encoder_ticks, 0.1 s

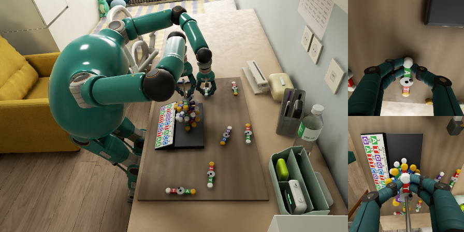R joints 125 54 -80 117 102 -92 87, 420 -78 937, 6 -11 -99, 100 4 5, 11, tips 0 -14 145, 12 15 146, -12 13 147. L joints 113 49 -93 96 -91 76 -108, 516 99 786, 3 8 -100, -100 1 -3, 10, tips 0 17 146, 12 -11 146, -12 -10 146. Torso joints 390. Base. Camera 498 -884 1588, -13 71 -69, 99 6 -13
3472,2663,1141,3374,3208,1004,3042,11,0,-14,145,12,15,146,-12,13,147,3330,2601,995,3146,1018,2912,822,10,0,17,146,12,-11,146,-12,-10,146,390,0,0,2048

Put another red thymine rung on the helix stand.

3471,2663,1140,3375,3207,1005,3043,11,0,-16,145,12,16,146,-12,15,147,3363,2620,1014,3165,1051,2950,919,0,0,-1,138,12,0,141,-12,2,141,390,0,0,2048
